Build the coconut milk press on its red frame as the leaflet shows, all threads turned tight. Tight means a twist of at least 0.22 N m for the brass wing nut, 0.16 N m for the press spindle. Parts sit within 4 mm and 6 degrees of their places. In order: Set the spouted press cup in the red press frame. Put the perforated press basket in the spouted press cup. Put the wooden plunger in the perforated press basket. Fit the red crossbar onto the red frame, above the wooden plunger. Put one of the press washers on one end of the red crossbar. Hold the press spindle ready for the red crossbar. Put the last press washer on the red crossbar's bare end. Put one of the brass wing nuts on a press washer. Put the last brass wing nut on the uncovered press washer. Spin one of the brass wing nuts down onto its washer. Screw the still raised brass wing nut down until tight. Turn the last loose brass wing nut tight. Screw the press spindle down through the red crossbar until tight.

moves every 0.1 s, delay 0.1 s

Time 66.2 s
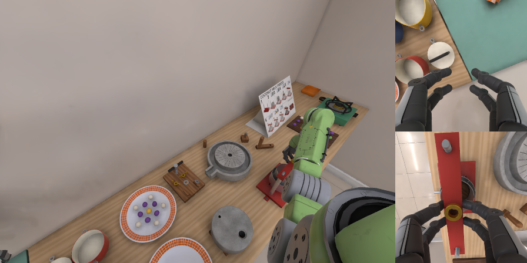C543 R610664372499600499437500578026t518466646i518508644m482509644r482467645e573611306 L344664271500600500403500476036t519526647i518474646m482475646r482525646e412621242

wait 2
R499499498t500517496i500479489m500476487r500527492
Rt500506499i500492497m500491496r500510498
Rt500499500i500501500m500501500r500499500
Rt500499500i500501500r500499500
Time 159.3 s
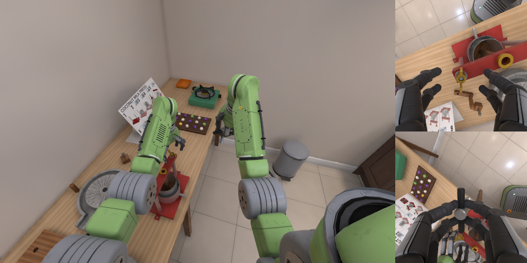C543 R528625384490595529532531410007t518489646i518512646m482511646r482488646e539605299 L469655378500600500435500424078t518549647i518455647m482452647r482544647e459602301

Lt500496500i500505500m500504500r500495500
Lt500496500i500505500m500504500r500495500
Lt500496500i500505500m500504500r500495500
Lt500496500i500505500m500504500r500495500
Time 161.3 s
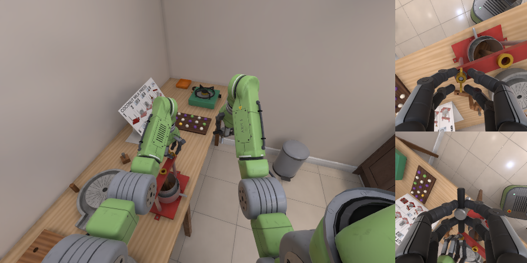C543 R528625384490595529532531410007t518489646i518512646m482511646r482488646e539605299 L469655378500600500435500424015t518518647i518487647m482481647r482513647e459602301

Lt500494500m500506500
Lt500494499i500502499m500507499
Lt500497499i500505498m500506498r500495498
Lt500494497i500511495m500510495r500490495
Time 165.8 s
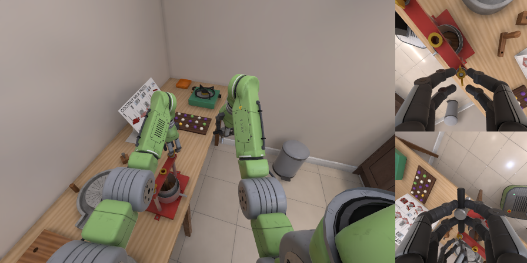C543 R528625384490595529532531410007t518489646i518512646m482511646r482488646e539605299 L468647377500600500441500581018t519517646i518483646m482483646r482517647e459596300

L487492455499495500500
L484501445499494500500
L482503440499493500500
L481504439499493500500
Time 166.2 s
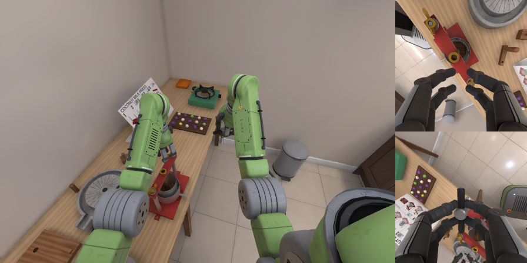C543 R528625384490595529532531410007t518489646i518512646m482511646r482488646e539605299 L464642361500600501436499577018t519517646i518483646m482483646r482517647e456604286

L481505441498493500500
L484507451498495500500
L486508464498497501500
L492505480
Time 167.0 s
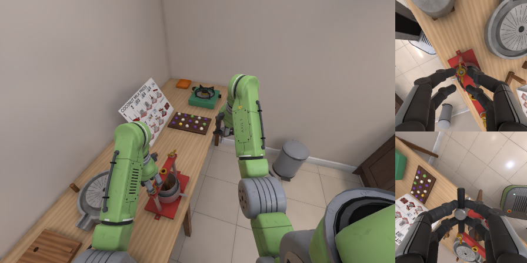C543 R528625384490595529532531410007t518489646i518512646m482511646r482488646e539605300 L455646333500600500428500570018t519517646i518483646m482483646r482517647e451611260

L500509498500492500500e500501500
Rt501525486i499461473m499462474r499535478 L500518499500486500500e500505498
L500520500500489500500e500508498
L500518500500495500500e500508498
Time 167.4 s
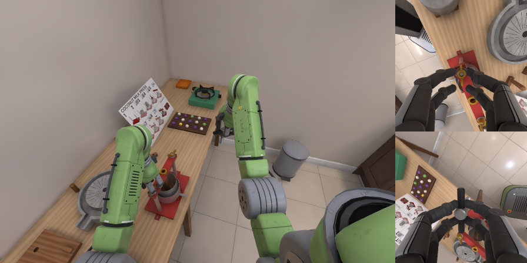C543 R528625384490595529532531410007t519489646i518512646m482511646r482488646e540605300 L455650333500600500421500562018t519517646i518483646m482483646r482517647e451612260

L500511499e500505499
Le500502499
hold
Lt500498500i500502500m500502500r500497499
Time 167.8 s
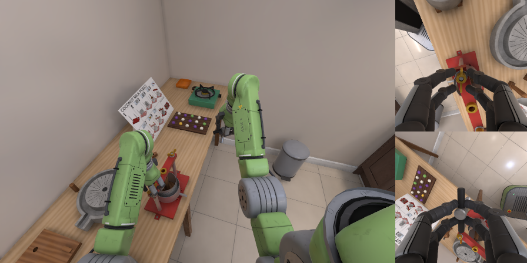C543 R528625384490595529532531410007t519489646i518512646m482511646r482488646e540605300 L455654333500600500419500558018t519517646i518483646m482483646r482517647e451613259

Lt500496500i500504500m500505500r500494499
L499499499i500505500r500495500
Lt500496500i500505500m500505500r500496500
Lt500496500i500505500m500505500r500496500
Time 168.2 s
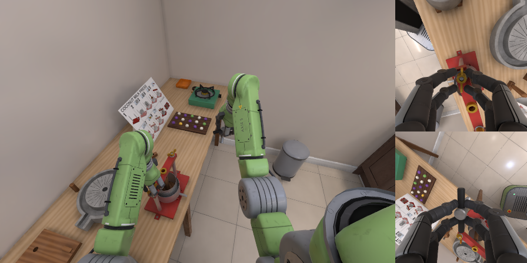C543 R528625384490595529532531410007t519489646i518512646m482511646r482488646e539605300 L455654333500600500419500558012t519514646i518486646m482487647r482513646e451613259

Lt500496500i500505500m500505500r500495500
Lt500496500i500505500m500505500
Lt500496500i500505500m500505500r500495500
L500499498500503500500t500500501i500501499m500501499r500499499
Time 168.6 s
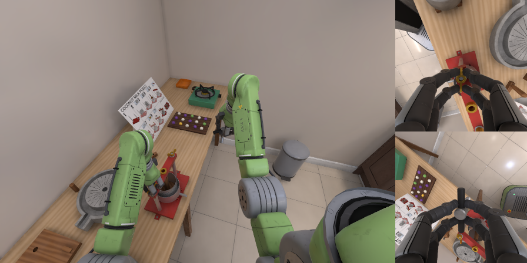C543 R528625384490595529532531410007t519489646i518512646m482511646r482488646e540605300 L455654333500600500419500558003t519509646i518491647m482491647r482509647e451613259

L500500498500519500500t500491495i500515492m500516492r500484492
L500500499500536500500t500480489i500529482m500529482r500469481
L499499499500544500500t500474483i500538473m500538473r500460472
L499498498500545500500m500537474
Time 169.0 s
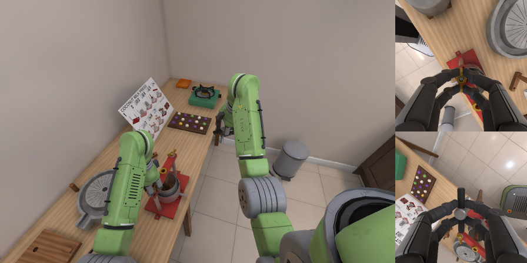C543 R528625384490595529532531410007t519489646i518512646m482511646r482488646e540605300 L455654333500600500438500578000t519507646i518492646m482493646r482508646e451612258

L500498498500545500500r500462473
L500498499500546500500m500536474
L500498498500546499500
L500498498500546500500
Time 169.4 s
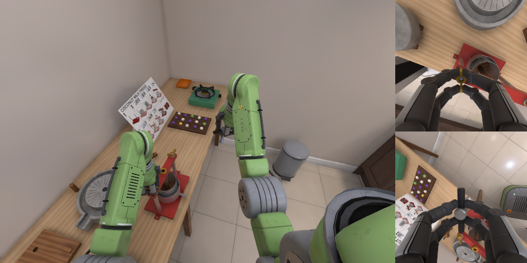C543 R528625384490595529532531410007t519489646i518512646m482511646r482488646e540605300 L455654333500600500501500600000t519506645i518493646m482494646r482507646e451608257

L500498499500545500500
L500498499500544500500
L500498498500537500500
L500498498500527500500
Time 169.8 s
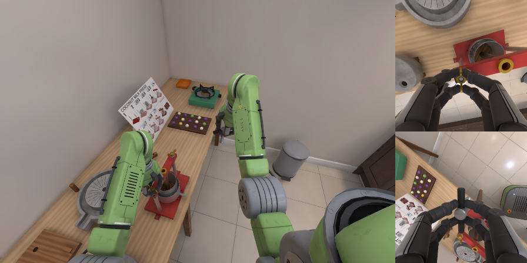C543 R528625384490595529532531410007t519489646i518512646m482511646r482488646e540605300 L455654333500600499563500578000t519506645i518492646m482494646r482508646e451605257

L500498499500515500500
hold
Lt499478486i500538474m500534475e499521505
Le499522505
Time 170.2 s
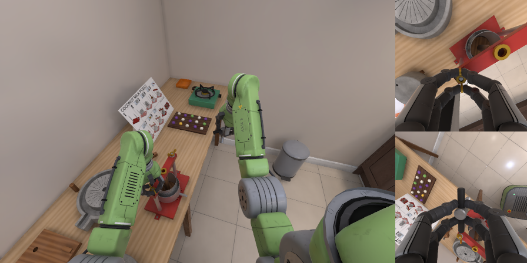C543 R528625384490595529532531410007t519489646i518512646m482511646r482488646e540605300 L455654333500600499580501560000t519505644i518492646m482495645r482509646e451605257

Le499522505
Le499522505
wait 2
L500498498500511500500
L500498498500519500500
L500498499500515500500
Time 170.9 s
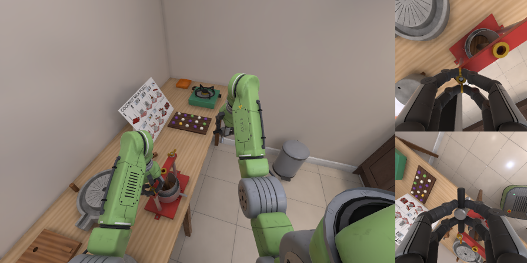C543 R528625384490595529532531410007t519489646i518512646m482511646r482488646e540605300 L455654333500600499585501552000t518505644i518491646m482495645r482509646e451605257

hold
Le499509502
Lt500479487m500533476r500460471e499509502
hold
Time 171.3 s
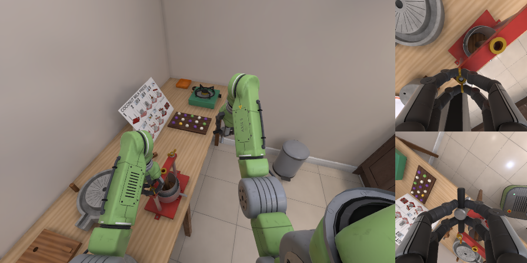C543 R528625384490595529532531410007t519489646i518512646m482511646r482488646e540605300 L455654333500600499589501546000t518505644i518491646m482496645r482510646e451606257

hold
Lt500484491i500531482m500526484r500468481
Lt500494497i500512495m500510495r500488495
Lt500501500i500500501m500499500r500500501
Lt500501500i500499500m500499500r500501500
Rt499524486 Lt500502500i500499500m500498500r500501500
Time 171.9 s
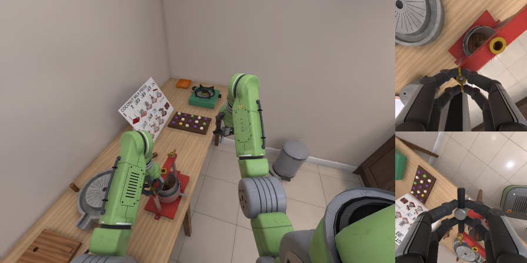C543 R528625384490595529532531410007t519489646i518512646m482511646r482488646e540605300 L455654333500600500589500545000t519506645i518489647m482495646r482511647e451607257

Lt500502500i500499499r500501499
Lt500506500i500496499m500493500r500504499
Lt500507501i500495499m500491500r500506499
Lt500507501i500495499r500504499
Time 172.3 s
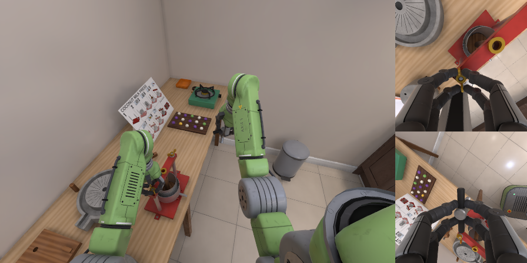C543 R528625384490595529532531410007t518489646i518512646m482511646r482488646e539605300 L455654333500600500590501544006t519509645i518486647m482492646r482513647e451607257

Lt500505501i500498500r500502500
Lm500497501
hold
hold
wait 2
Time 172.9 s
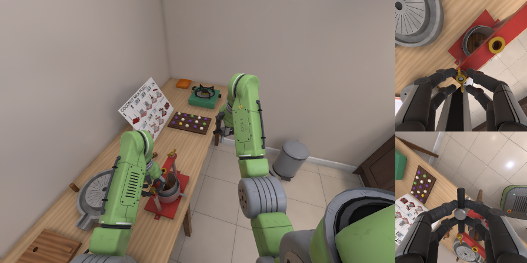C543 R528625384490595529532531410007t518489646i518512646m482511646r482488646e540605300 L455654333500600499590501544018t519517646i518483646m482483647r482517646e451607257

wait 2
R484500492500498500500 L500490499e500500502
R466501485500495499500 L500481498e500497504
R450502478499491499500 L496475497500498499500e499494504
R441502474499488499500 L490474496500496499500e497493503
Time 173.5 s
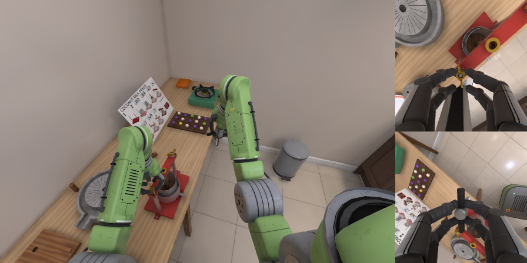C543 R518625380489595528537530412007t518489646i518512646m482511646r482488646e537605298 L455648333500600500590500545018t519517646i518483646m482483647r482517646e450606258

R438503473499486499500e488500494 L479488492500493500500e494504499
R438503474498484499500 L468506486500490500500
R438504474498484499500 L460517478500487500500
R438503474499484500500 L456521472500484500500
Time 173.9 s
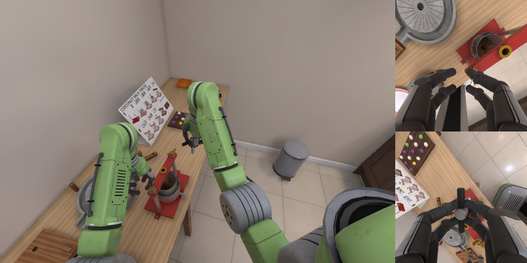C543 R491626370485596523556527422007t518489646i518512646m482511646r482488646e528605294 L444645329500600500583499555018t519517646i518483646m482483647r482517646e448607257

R439505474499485500500 L456521465499483501500
R441506474500486500500 L457518461499483501500
R449507477500490501500 L458518461500484500500
R461506483500493501500 L459520464500486501500
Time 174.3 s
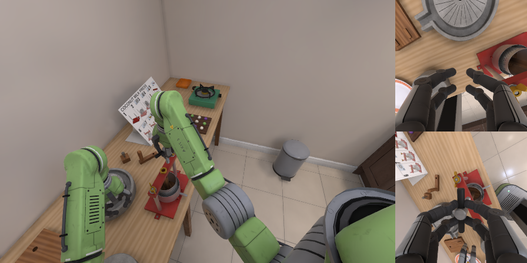C543 R465630359482597519572526435007t518489646i518512646m482511646r482488646e518605292 L426654314501600500567499574018t519517646i518483646m482483647r482517646e445614244

R479503491 L466518470499490501500
R502499500500500500500 L501499500500500500500
hold
L510495506
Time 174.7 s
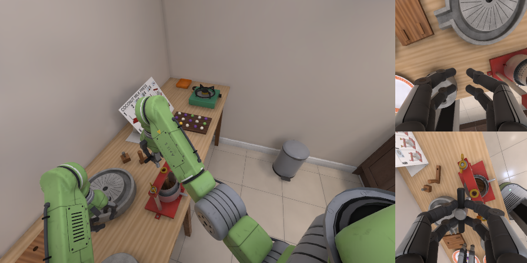C543 R459631356482597518574525438007t518489646i518512646m482511646r482488646e514606292 L419658309501600501560498580018t519517646i518483646m482483647r482517646e445618238

hold
hold
R500499497
R505503497
